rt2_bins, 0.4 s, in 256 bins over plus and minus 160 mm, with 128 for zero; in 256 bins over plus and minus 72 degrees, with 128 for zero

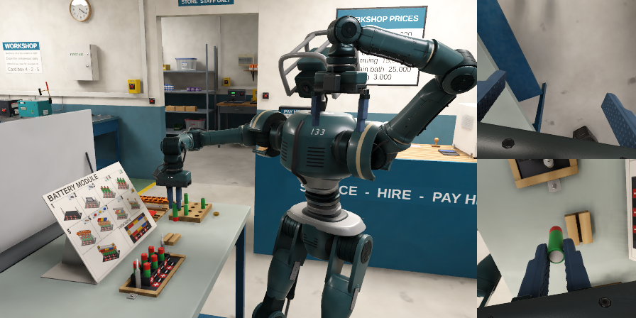R 437 -294 162, -1 0 -100, 56 -83 -1, 17. L 330 254 494, 0 0 -100, 0 100 0, 110. Base. Camera 1078 711 610, -67 -71 -23, -73 68 1

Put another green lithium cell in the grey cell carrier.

0 191 174 135 128 128 128 255 128 128 128 128 128 128 0 128 128 128
